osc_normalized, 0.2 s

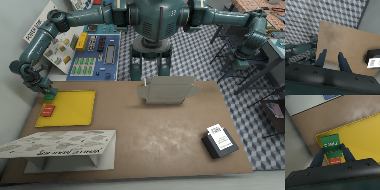R 406 -641 73, -1 0 -100, 8 100 0, 53. L 371 362 201, 0 -2 -100, 100 -1 0, 38. Base. Camera 821 -134 726, -51 5 -86, 4 100 4

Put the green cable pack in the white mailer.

[-0.003, 0.072, 0.236, -0.002, 0.001, 0.069, 0.12, 0.000, 0.000, 0.000, 0.000, 0.000, 0.000, 0.32, 0.000, 0.000, 0.000]
